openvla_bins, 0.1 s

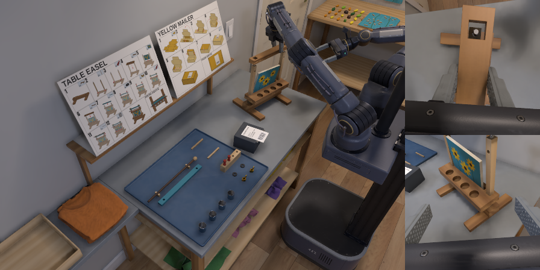R 615 -413 1713, -90 35 25, -6 -68 73, 110. L 387 -445 1686, 22 58 79, 63 53 -56, 36. Base. Camera 1159, 0 -73 -69

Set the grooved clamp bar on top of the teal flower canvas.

128 128 128 128 128 128 254 128 132 132 128 128 128 0 128 128 128
